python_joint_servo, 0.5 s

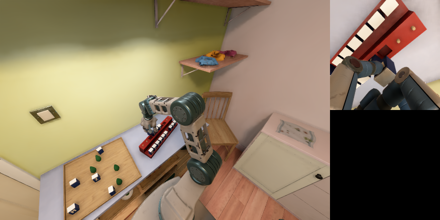R joints 85 -92 20 103 7 49 -17, 496 -150 957, 16 -7 -99, 94 31 13, 19, tips 0 -18 157, -23 0 98, 0 20 158, -21 0 125. Torso joints 592. Base. Camera 6 108 1576, 61 -50 -62, -64 -77 0
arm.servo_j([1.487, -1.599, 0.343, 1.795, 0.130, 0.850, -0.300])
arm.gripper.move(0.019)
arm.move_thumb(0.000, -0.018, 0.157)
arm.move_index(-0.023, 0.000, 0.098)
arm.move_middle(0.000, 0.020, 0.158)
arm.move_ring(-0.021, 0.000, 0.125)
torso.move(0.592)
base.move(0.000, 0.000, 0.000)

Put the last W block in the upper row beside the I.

arm.servo_j([1.557, -1.665, 0.445, 1.781, 0.118, 0.763, -0.289])
arm.gripper.move(0.004)
arm.move_thumb(0.000, -0.011, 0.154)
arm.move_middle(0.000, 0.008, 0.153)
arm.move_ring(-0.021, 0.000, 0.124)
torso.move(0.594)
